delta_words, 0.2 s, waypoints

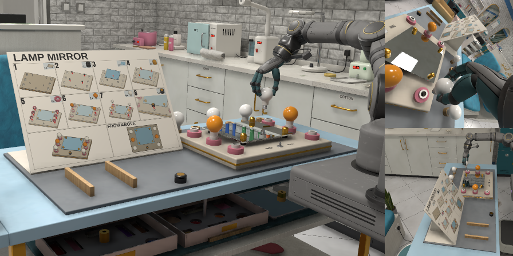R 241 249 1506, 0 100 1, -96 0 -28, 37, tips 13 14 105, 20 63 105, 5 63 105. Base. Camera 1234, 1 24 97, 100 -4 0

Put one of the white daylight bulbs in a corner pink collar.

R right 12 down 16 near 9 ccw 9 close 15t501517497i499492499m500492498 B500500500
